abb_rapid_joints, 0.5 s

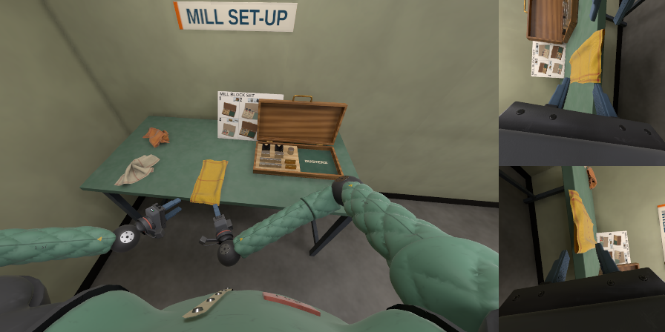R joints 56 14 -120 115 -38 -89 15, 502 180 872, 89 42 -17, 16 7 99, 50. L joints 57 85 -115 132 -72 -35 39, 488 343 931, 81 -49 -31, -27 16 -95, 44. Torso joints 827. Base. Head 3 47. Camera 139 11 1586, 68 3 -74, 5 -100 0
T_ROB_R: MoveAbsJ [56.4,14.3,-120.4,115.1,-38.1,-89.3,15.4], vmax, fine, tool0;
T_ROB_R: g_MoveTo 50.1;
T_ROB_L: MoveAbsJ [56.5,85.1,-114.7,132.1,-72.0,-34.9,38.8], vmax, fine, tool0;
T_ROB_L: g_MoveTo 44.1;
Set_torso [827.5];
Set_base [0.0,0.0,0.0];
Set_head [3.1,47.0];

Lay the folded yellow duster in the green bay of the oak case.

T_ROB_L: MoveAbsJ [59.9,83.3,-119.4,130.5,-74.9,-37.6,41.6], vmax, fine, tool0;
Set_base [-0.1,-0.2,0.0];
Set_head [3.2,46.9];
